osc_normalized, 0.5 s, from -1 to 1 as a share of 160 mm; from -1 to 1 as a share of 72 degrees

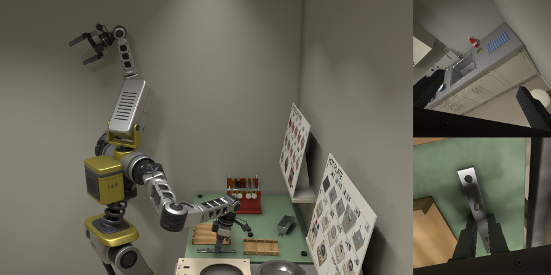R 205 -440 875, -19 17 -97, -64 -77 -1, 17. L -21 277 1624, -78 47 -42, 59 31 -75, 110. Base. Camera -745 -1627 1806, 58 76 -29, 79 -61 -1

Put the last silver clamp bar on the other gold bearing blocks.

[0.105, 0.100, 0.237, 0.000, -0.002, 0.129, 1.00, 0.000, 0.000, 0.000, 0.000, 0.000, 0.000, -1.00, 0.000, 0.000, 0.000]
